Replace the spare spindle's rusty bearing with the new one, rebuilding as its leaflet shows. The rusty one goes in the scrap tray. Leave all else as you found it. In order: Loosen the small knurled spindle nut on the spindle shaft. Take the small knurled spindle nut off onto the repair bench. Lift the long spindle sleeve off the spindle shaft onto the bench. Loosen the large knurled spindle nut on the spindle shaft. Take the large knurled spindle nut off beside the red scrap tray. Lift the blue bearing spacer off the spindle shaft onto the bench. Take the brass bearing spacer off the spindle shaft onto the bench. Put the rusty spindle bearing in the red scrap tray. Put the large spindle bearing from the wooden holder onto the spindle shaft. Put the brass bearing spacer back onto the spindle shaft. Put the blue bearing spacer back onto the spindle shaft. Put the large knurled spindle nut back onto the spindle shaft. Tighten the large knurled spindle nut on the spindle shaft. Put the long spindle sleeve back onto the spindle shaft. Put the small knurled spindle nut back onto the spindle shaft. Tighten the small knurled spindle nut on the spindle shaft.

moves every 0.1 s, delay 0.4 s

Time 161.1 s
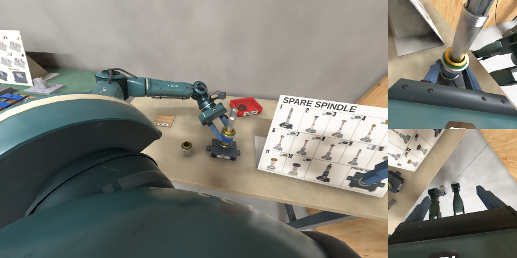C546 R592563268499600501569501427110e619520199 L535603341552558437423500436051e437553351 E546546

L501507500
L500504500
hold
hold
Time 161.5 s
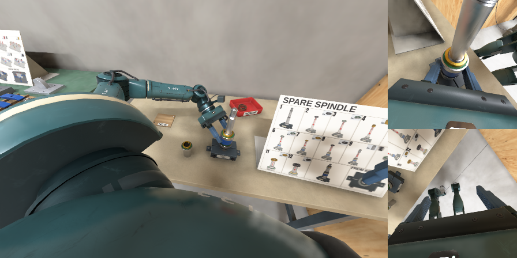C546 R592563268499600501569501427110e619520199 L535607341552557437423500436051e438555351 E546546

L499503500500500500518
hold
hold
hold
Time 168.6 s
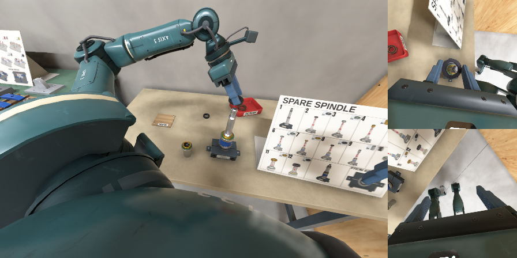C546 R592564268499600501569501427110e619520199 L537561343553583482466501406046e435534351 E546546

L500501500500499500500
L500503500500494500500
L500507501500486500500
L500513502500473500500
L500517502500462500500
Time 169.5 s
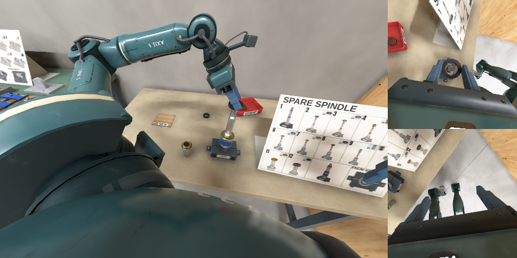C546 R593563268499600501569501427110e619520199 L537563340555583493486501401046e433534350 E546546

L499520503500451499500e556492512
L498521502500449500500e564495510
L498522502500447500500e566500506
L497523500500447500500e564497499
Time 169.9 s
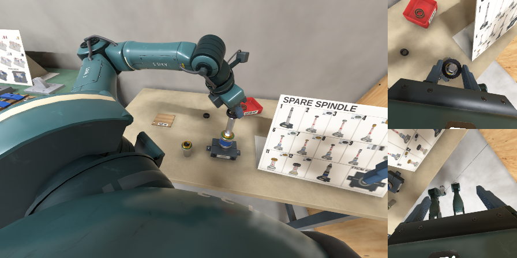C546 R593563268499600501569501427110e619520199 L537571341548583528549501413046e440533353 E546546

L497522499500448500500e554482494
L497522499500448499500e550471487
L497519499500454499500e538472486
L497515499500463499500e526487490
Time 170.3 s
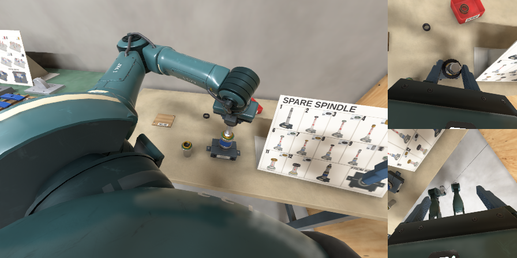C546 R592564268500600501569501427110e619520199 L536581342518583553595500468046e465533357 E546546

L499512500500477499500
L499510500500489500500
L500507499
L500503500
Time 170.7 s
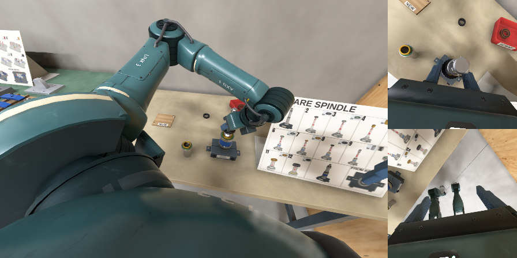C546 R592564268500600501569501427110e619520199 L535590342478582552592500538046e486523352 E546546

hold
hold
L501503501499512499500
L502503501499525499500
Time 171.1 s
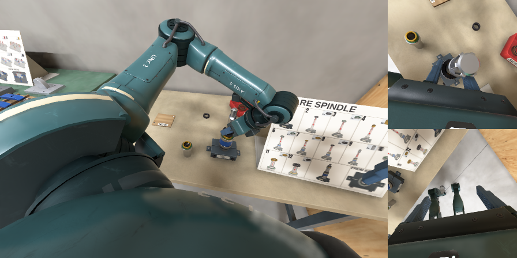C546 R593563268500600501569501427110e619520199 L534594342468582547582499558046e490524351 E546546

L502503502499540500500
L503503501499552500500e465494507
L504503501500558500500
L504503500500559500500e442498506
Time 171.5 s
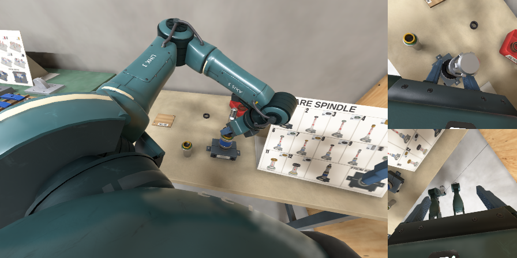C546 R593564268499600501569501427110e619520199 L535594342473582550587499549046e489524352 E546546

L503503499499559501500e433504502
L503503499499557501500
L502503498500552501500e436513493
L501503498500546500500
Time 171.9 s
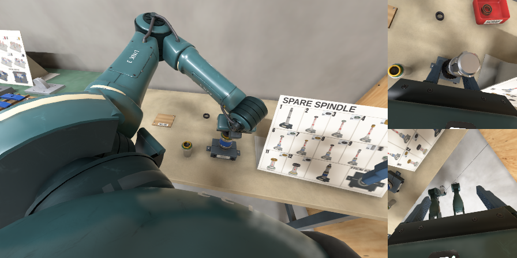C546 R593564268499600501569501427110e619520199 L536594343513582556598500478046e476522354 E546546

L501503498500542500500
L500503498501538500500
L500503498501535500500
L500503498501533501500
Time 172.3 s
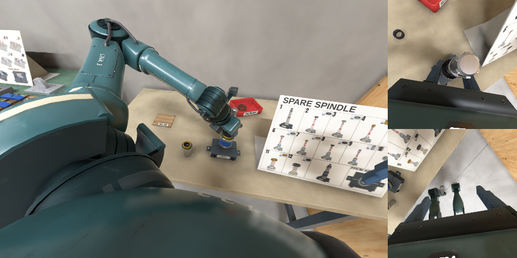C546 R593563268499600501569501427110e619520199 L537594342547583531555501416046e449524354 E546546

L499503498501534501500e496511500
L499503498501535501500
L499503498501536500500
L498503498501537500500
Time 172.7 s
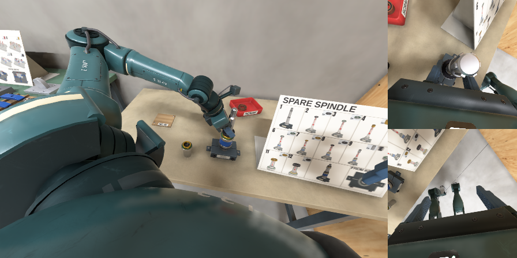C546 R593563268499600501569501427110e619520199 L537594341556583503505501400046e435528350 E546546

L498503498501542500500
L497503498501547500500
L497503499501552500500
L496503499501556500500
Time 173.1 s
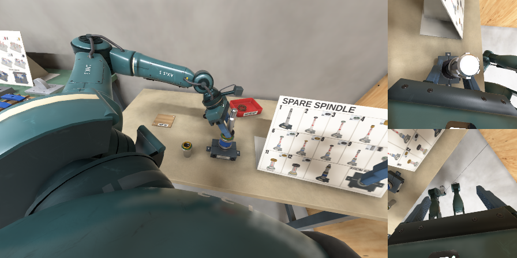C546 R592564268499600501569501427110e619521199 L537595340550583476456500410046e435532351 E546546

L496503500501559500500
L496502501501559500500e559499503
L496502501501560500500e557496498
L496502502501560500500e553496494
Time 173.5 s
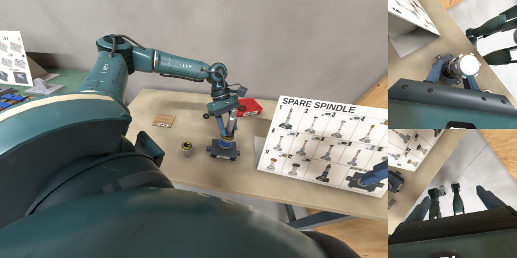C546 R592564268500600501569501427110e619521199 L536595339523583449409500459046e448533355 E546546

L497502503501560500500e547497492
L497502504501559500500
L498502504500550500500
L499501503500538500500
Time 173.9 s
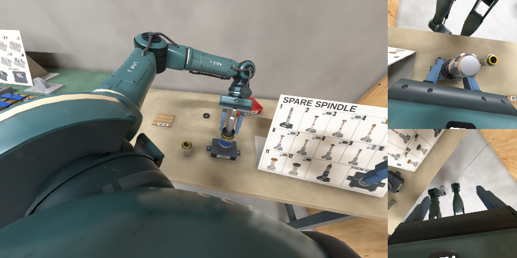C546 R593563268500600501569501427110e619520199 L535594339477583449409500541046e472531356 E546546

L500501502500523500500
L500501501500510499500
hold
hold
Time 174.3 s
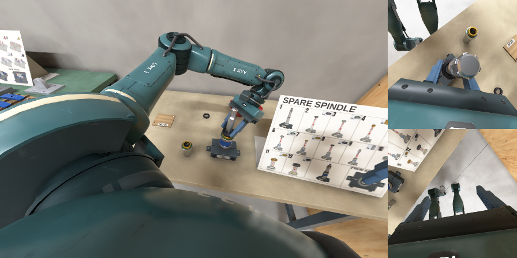C546 R593563268500600501569501427110e619520199 L534594340448583479462500593046e488531353 E546546

L501501501500500500512
L501502501500498500500e501497499
L500501500500489500500
L500500498500477499500
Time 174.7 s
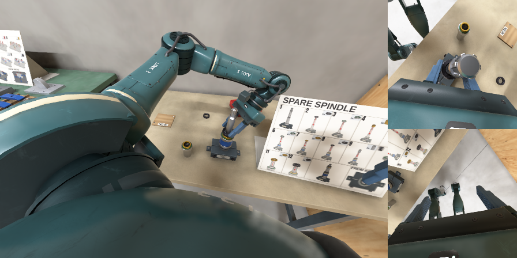C546 R593563268499600501569501427110e619520199 L534594340446583486475500597046e490530352 E546546

L501500497500461499500
L502500497500449500500
L502500498500443500500e460503509
L503500499500443499500
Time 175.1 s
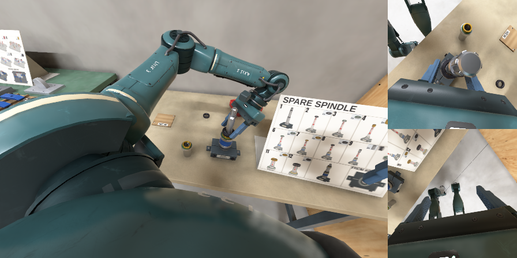C546 R592563268499600501569501427110e619520199 L534594340447583481465499594058e490530352 E546546

L503500499500442499500
L503500500500441500500e442499500
L504500500500442500500
L504500501500442500500
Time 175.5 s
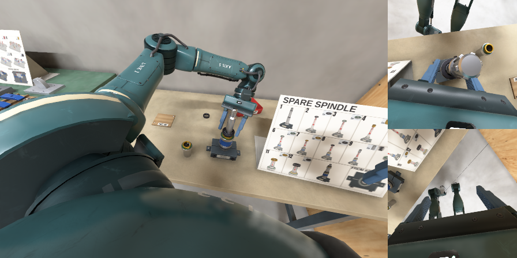C546 R592563268499600501569501427110e619520199 L534595339474583451411500546058e478532356 E546546

L503500502499446499500
L502499503499450499500e459499488
L502500502500455500500
L502499502500460500500
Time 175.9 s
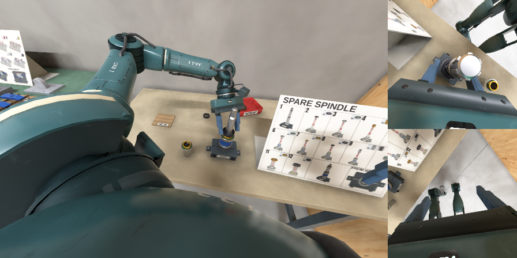C546 R593563268499600501569501427110e619520199 L536595339520584449407500464058e455532356 E546546

L501500502500463500500
L500500502499464500500
L501500502499464500500e495508500
L501500503500464500500
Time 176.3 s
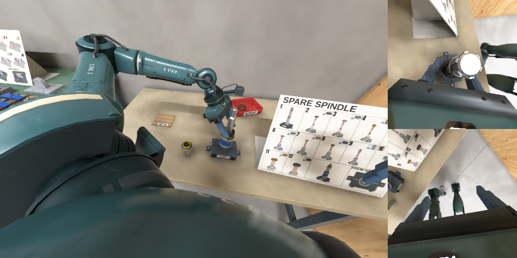C546 R593563268499600501569501427110e619520199 L537594340549584475452501412058e438532352 E546546

L500501504500463500500
L500500503501461499500
L499500503500460499500
L499499503500457499500
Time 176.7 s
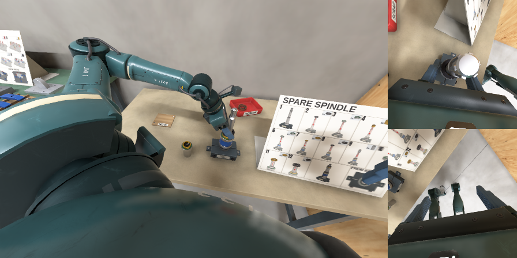C546 R592564268499600501569501427110e619521199 L537595341555583502502501400058e433534350 E546546

L498500503500451500500
L498500502500446500500e569494509
L497500502500443500500
L497500501500441500500e567499497
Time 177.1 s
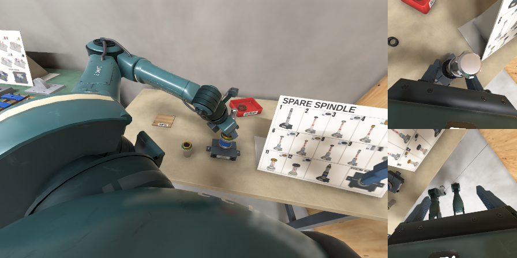C546 R593564268499600501569501427110e619521199 L537595342547583532555501417058e441534353 E546546

L496501499499441500500e558492492
L496500499500444500500e548481488
L497499499501455500500e534479488
L498499499500469500460e521482490
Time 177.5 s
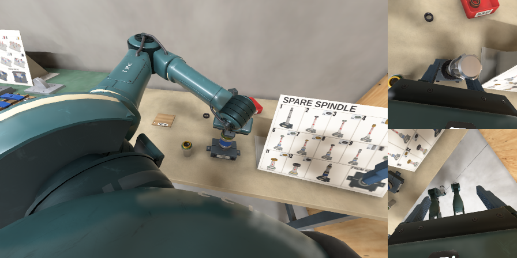C546 R592563268500600501569501427110e619520199 L536594343512582555598500479058e467532357 E546546

L499500499500484500460
L500500500500497500460
L501500500500511500490
L501501501499525500490
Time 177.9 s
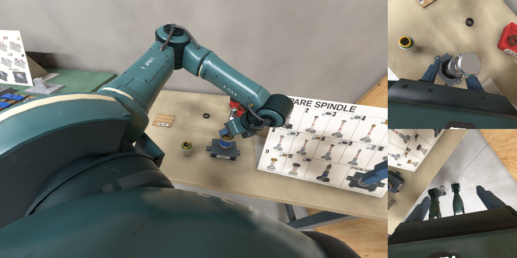C546 R592564268500600501569501427110e619520199 L535595342472582550587499550057e487527353 E546546

L502501501499540500490e476490505
L503501501500552500500
L504501501500558500500
L503501500500557500500e441500506
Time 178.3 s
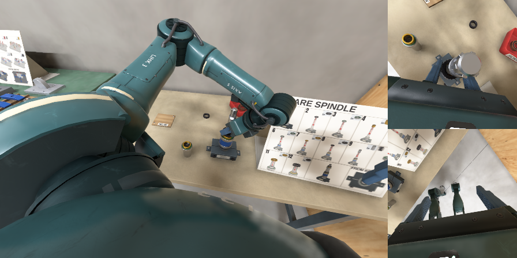C546 R592564268499600501569501427110e619520199 L535594342473582550588500548047e489524351 E546546

L503501499500557501500
L502501498500554501500
L502501498500550501500e437512493
L501501498500544501500
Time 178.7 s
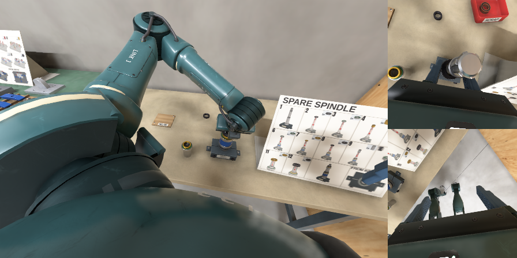C546 R593564268499600501569501427110e619520199 L536594343515582555597500474047e475521354 E546546

L500501498500540501500
L500501498500537501500e474504491
L500501498500534500500
L499501498500532500500e489509497
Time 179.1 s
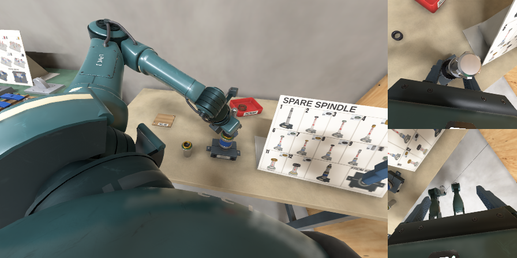C546 R593563268499600501569501427110e619520199 L537594342548582531553501415047e448525354 E546546

L499501498501533501500e494514500
L499501498501534501500
L498501498500535501500
L498502499500537500500
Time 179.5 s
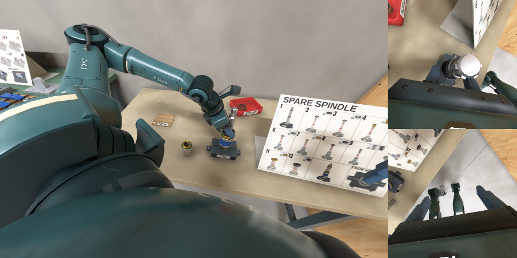C546 R593563268499600501569501427110e619520199 L537594341556583502503501400047e435527350 E546546

L498502499501542500500
L497502499501546501500
L496502499501551501500
L496502499501556500500
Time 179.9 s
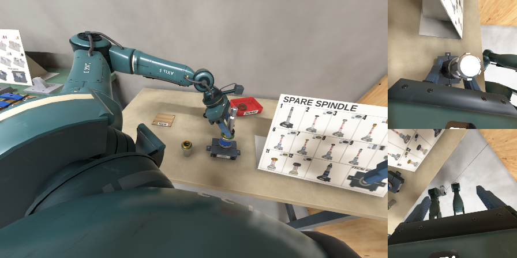C546 R592563268499600501569501427110e618520199 L537594340550583475454501411047e435530351 E546546

L496502500501559500500
L496502501501559500500e559498503
L496502502501558500500e556495498
L496502503501558500500
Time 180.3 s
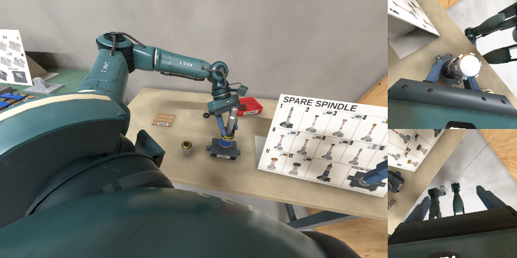C546 R592563268499600501569501427110e618520199 L536594339522583449408500461047e448531355 E546546

L497501503501559500500
L497501504501558500500e539496491
L499501504501548500500e528495492
L500501503501536500500e518496494
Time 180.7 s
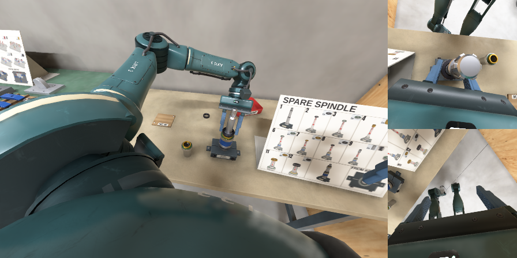C546 R593563268500600501569501427110e619520199 L534594339476583450410500543047e472531356 E546546

L500501502500520500500
L501501501500509500500
hold
L501501501501500500500
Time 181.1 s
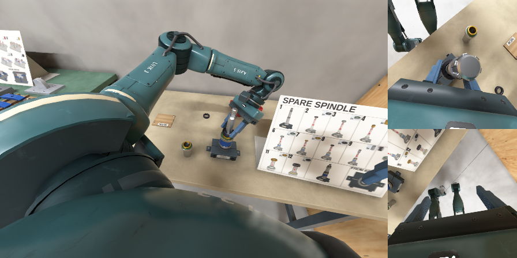C546 R593564268500600501569501427110e619520199 L533595340448583480464500593047e488530353 E546546

hold
L501501501501499500511
hold
L501501500501498500500
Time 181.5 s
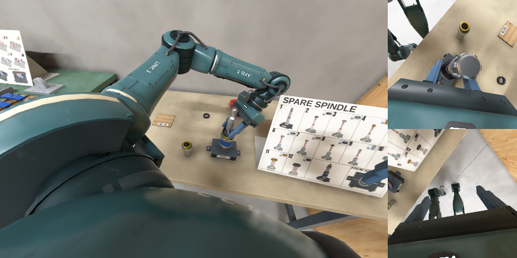C546 R593563268500600501569501427110e619520199 L533594340446583487476500597047e491530352 E546546

L500500499500490500500
L500500499500480500500
L501500499500464500500
L502500498500451499500e472502508
L502500498500444499500
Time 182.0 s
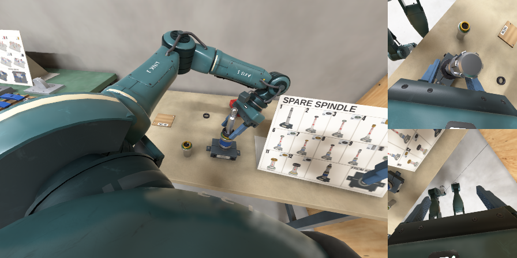C546 R592563268499600501569501427110e619520199 L534595340446583487475499597058e491530352 E546546

L503500498500442500500
L503500499500442500500e448501505
L503500500500442500500
L503499500500442500500
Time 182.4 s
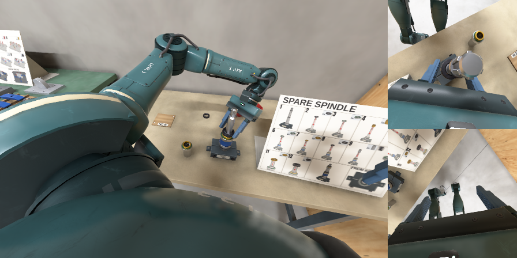C546 R592563268499600501569501427110e619520199 L534595339459583463433500574058e483531354 E546546

L503500501500442500500
L504500502500444499500e448498489
L503500502500448499500
L503499502499453499500
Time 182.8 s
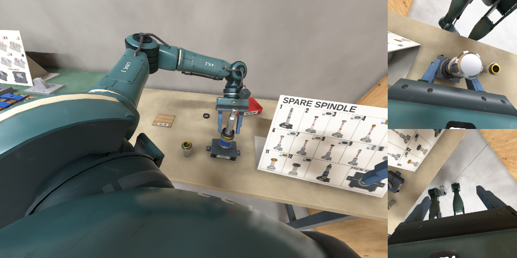C546 R592564268499600501569501427110e619520199 L535595339500584445400500499058e462532357 E546546

L502499502499458500500
L501500502499462500500
L501500502500464500500e490503496
L500500503500463500500e495511499
